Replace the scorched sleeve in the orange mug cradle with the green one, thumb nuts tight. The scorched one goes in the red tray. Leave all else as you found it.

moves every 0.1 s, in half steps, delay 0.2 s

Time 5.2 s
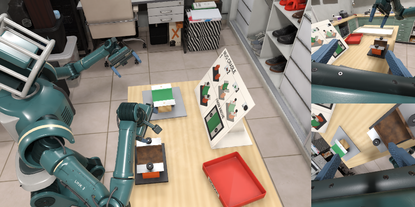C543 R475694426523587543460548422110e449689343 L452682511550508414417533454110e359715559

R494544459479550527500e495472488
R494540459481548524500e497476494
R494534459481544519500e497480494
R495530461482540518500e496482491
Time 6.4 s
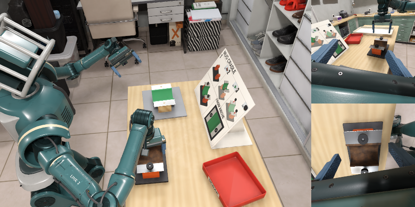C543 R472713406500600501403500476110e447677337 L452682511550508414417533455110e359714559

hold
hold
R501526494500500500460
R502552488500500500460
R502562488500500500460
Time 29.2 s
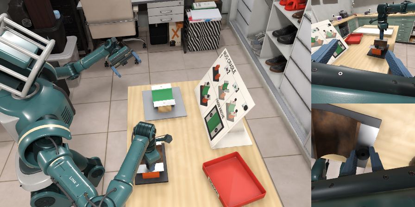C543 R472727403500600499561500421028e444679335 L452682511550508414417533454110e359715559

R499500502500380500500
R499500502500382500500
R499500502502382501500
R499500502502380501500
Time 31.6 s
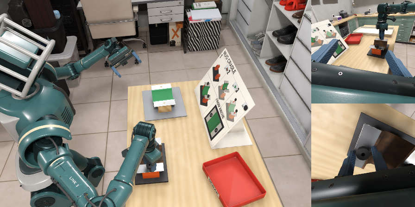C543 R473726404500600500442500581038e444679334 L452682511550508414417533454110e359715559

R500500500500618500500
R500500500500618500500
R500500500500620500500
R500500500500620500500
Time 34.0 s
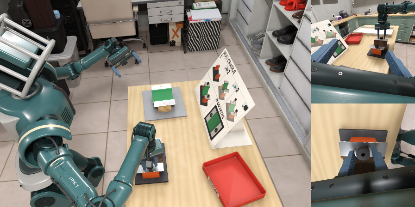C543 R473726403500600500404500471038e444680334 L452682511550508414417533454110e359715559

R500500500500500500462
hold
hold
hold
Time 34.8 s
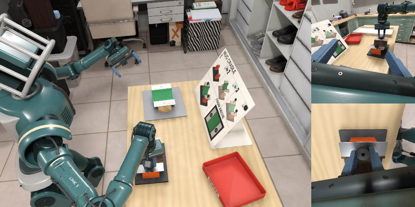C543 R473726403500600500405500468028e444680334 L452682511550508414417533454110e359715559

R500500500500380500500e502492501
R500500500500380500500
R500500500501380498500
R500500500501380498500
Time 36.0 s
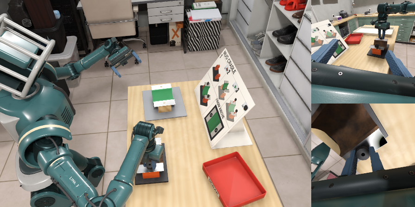C543 R473726403500600499596500474028e444680335 L452682511550508414417533454110e359715559

R500500500500380500500
R500500500500382500500
R500500500500380500500
R500500500500380500500
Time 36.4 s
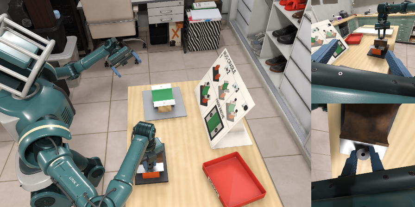C543 R473726403500600500583500556028e444679334 L452682511550508414417533454110e359715559

R500500500500380500500
R500500500500380500500
R500500500500380500500
R500500500500382500500e500496500
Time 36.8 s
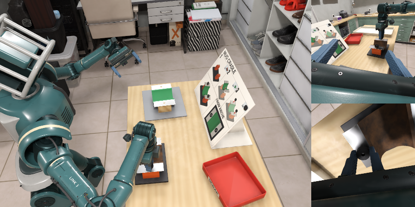C543 R473726403500600500510500599028e444679334 L452682511550508414417533454110e359715559

R500500500500390500500
R500498500500428500500
R500496500
R500494500500496500500
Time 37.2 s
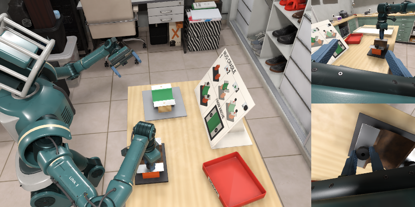C543 R473726404500600500435500576028e444679334 L452682511550508414417533454110e359714559

hold
hold
hold
R500488500500514500500
R502476501500534500500
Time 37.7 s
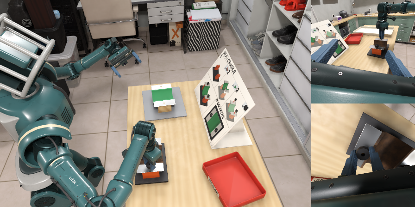C543 R473725404500600500431500573028e444679334 L452682511550508414417533454110e359715559

R512466504500560500500
R525464508500582500500
R545478517499594502500e528498528
R562494523500600500500e534502538
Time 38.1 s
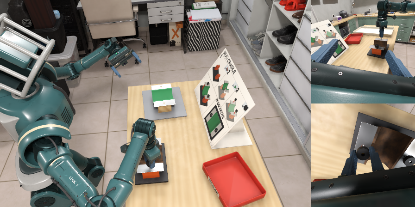C543 R473721404500600500451500587028e445678335 L452682511550508414417533454110e359715559

R572504526500602500500e536504543
R575506525500604500500e533504542
R576506523500604500500
R571510523499602497500
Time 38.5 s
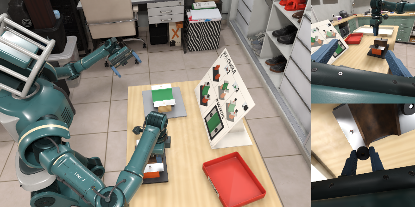C543 R485718408499600500519500598028e451678343 L452682511550508414417533454110e359715559

R557526520499602497500
R542544515498602499500
R528564508500604500500
R518574505501602498500
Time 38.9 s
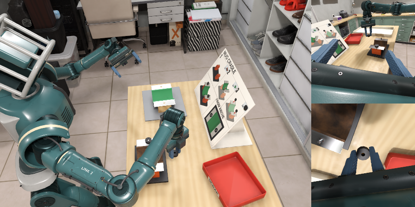C543 R500721413499600500581501559028e458680352 L452682511550508414417533454110e359715559

R510578503499600497500
R506572501498596499500
R504558500500574500500
R500540500500552500500
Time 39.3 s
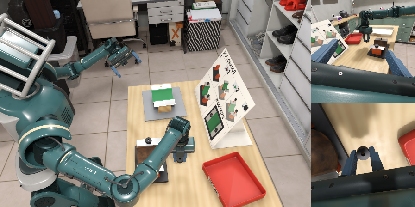C543 R504735415500600500599500488028e458686355 L452682511550508414417533454110e359715559

R500524500500534500500
R500516500500524500500
R500510500
R498508499500504500500
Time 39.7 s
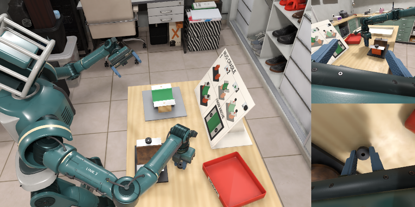C543 R504745415500600500585500448028e458690356 L452682511550508414417533454110e359715559

hold
hold
R498508499500500500518
hold
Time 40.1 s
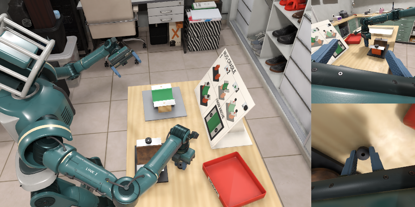C543 R504745415500600500582500443028e458690356 L452682511550508414417533454110e359715559

hold
hold
R500494500500504500500
R500470500499526502500
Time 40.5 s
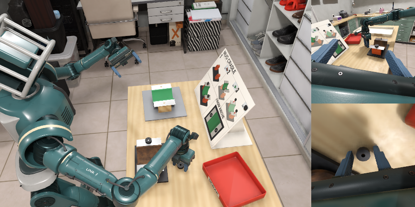C543 R504746415500600500582500443046e457690355 L452682511550508414417533454110e359715559

R499442502499554502500
R495416506500580500500
R486406511500598500500
R464418522500608500500
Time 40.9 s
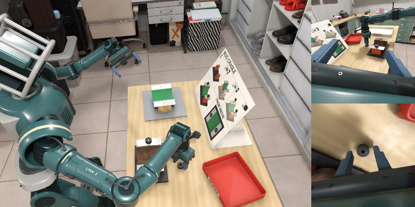C543 R504740415500600500569500428046e458689356 L452682511550508414417533454110e359715559

R441438539499608502500
R424456551499606502500e509488514
R417468556499604502500
R412474556499602502500
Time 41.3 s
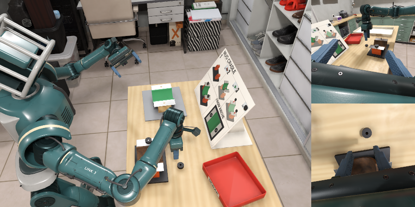C543 R497723419500600500502500400046e459685356 L452682511550508414417533455110e359715559

R414476557499598502500e514480525
R424478551499588502500e515454523
R438480542501572503500e512448520
R458488528501548503500e508468515
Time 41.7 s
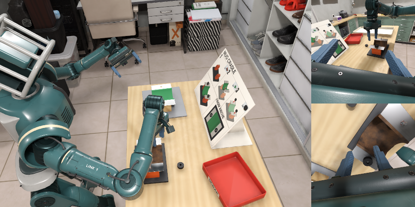C543 R479717431500600500435500424046e461682360 L452682511550508414417533455110e359715559

R482496513
hold
hold
R501526498500500500500
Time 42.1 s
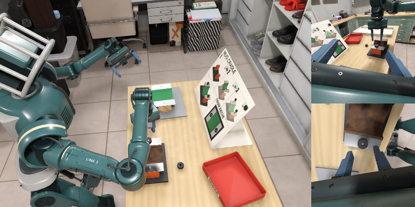C543 R470714436500600500412500452046e463675363 L452682511550508414417533455110e359714559

R503550499500502500500
R503556499
R502546501
R500536500501500498500
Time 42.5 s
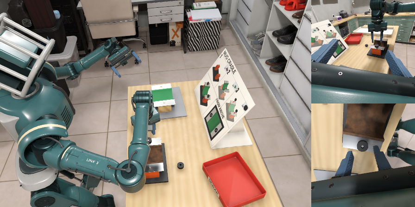C543 R470719436500600500412499453046e463678363 L452682511550508414417533454110e359714559

R500526500
R500514500
hold
hold
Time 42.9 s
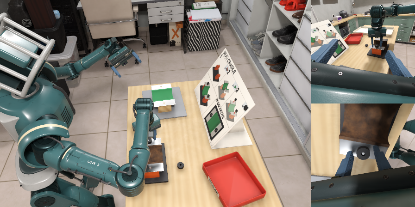C543 R471727436500600500412500453046e462681362 L452682511550508414417533454110e359714559

hold
R500500500500500500460
R500500500500500500460
R500500500500500500460
R500500500500500500465
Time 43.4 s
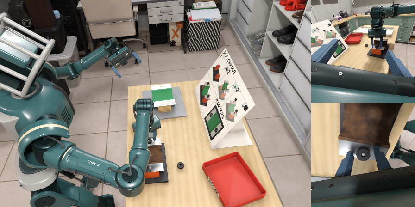C543 R471728436500600500412500453044e462681362 L452682511550508414417533454110e359714559

hold
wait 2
R499498502
R499498502500474500500
R499498502500428500500
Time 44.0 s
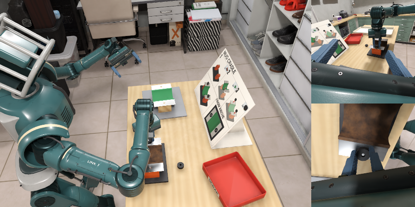C543 R471728436500600500412500453027e462681362 L452682511550508414417533454110e359714559

R499498502500392500500
R499498502500380500500
R499498502503378499500
R499498502503380499500
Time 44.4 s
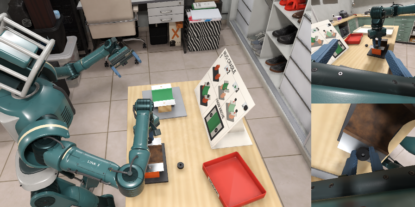C543 R470728436500600500440500420027e462681362 L452682511550508414417533455110e359714559

R499498502503378499500e500490496
R501498503503378499500
R501498503503378499500
R501498503503378499500
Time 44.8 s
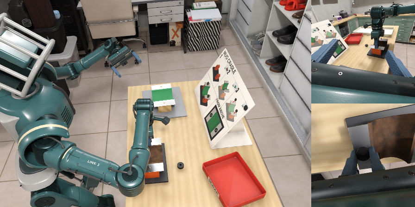C543 R470728436500600500523500403027e462680362 L452682511550508414417533454110e359715559

R500498504502378501500
R498498504502380501500
R498498504502380501500
R498498504502378501500e500494500
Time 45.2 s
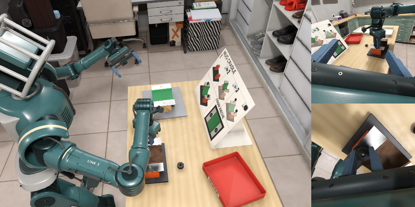C543 R471728436500600499590500456027e462680362 L452682511550508414417533455110e359715559

R498498504502380501500
R498498504502380501500
R498498504502378501500
R498498504502378501500
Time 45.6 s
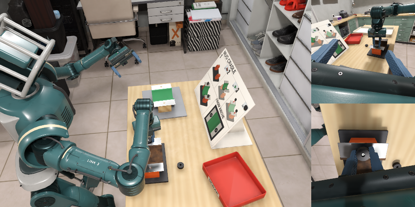C543 R471728436501600499591500541027e462679362 L452682511550508414417533455110e359714559

R498498504502378501500
R498498504502378501500
R498498504502380501500e500492496
R498498504502380501500
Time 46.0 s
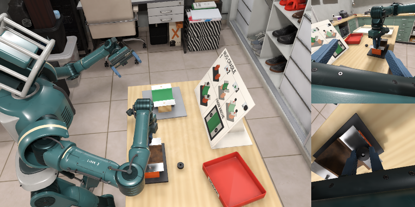C543 R471728436501600500526500596027e462679362 L452682511550508414417533454110e359714559

R498498504502378501500
R498498504502378501500
R498498504502404501500
R499498502502452501500
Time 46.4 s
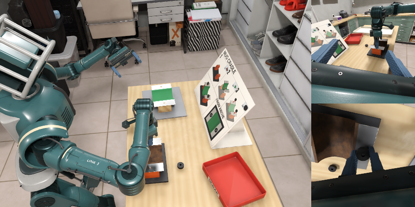C543 R471728436501600500443500582027e462678362 L452682511550508414417533454110e360715559

hold
hold
hold
R499498502501500503511
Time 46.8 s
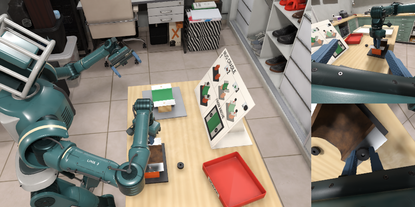C543 R471728436500600500414500551027e462678362 L452682511550508414417533454110e359715559

hold
R500500500500500500500
hold
R498500499500526500500
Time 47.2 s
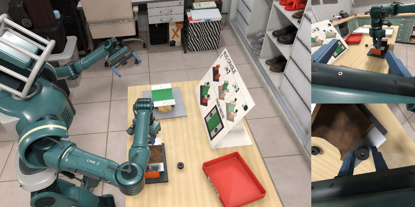C543 R470728437500600500414500551038e462678362 L452682511550508414417533454110e359715559

R500500500499572502500
R500500500499606502500
R500500500500618500500e500494500
R500500500500620500500
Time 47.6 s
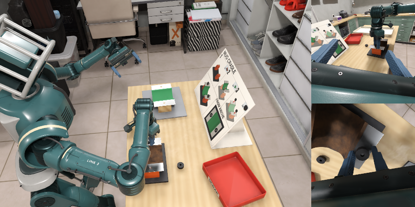C543 R470728437500600500435500576038e462679362 L452682511550508414417533454110e359715559

R500500500500620500500
R500500500499620502500
R500500500499618502500
R500500500500618500500
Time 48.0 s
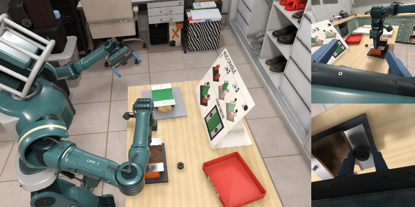C543 R470728437500600500516500599038e462678362 L452682511550508414417533454110e359715559

R500500500500618500500
R500500500499618502500
R500500500499620502500e501496503
R500500500500620500500
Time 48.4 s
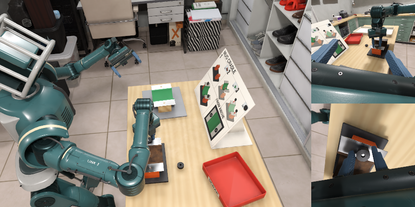C543 R470727437500600500585500552038e462679362 L452682511550508414417533454110e359715559

R500498500500620500500
R500500500499620502500
R500500500499618502500
R500500500498618499500
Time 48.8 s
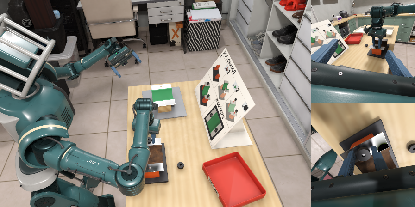C543 R470727437500600501595500468038e462679362 L452682511550508414417533454110e359715559

R500500500498620499500
R500500500500620500500e500498500
R500500500499620502500
R500500500499618502500
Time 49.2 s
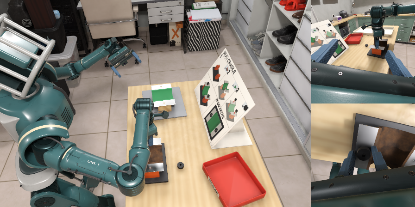C543 R470727437500600500538500407038e462680362 L452682511550508414417533454110e359715559

R500502500500620500500
R500500500500618500500
R498500499499620502500
R500500500499594502500
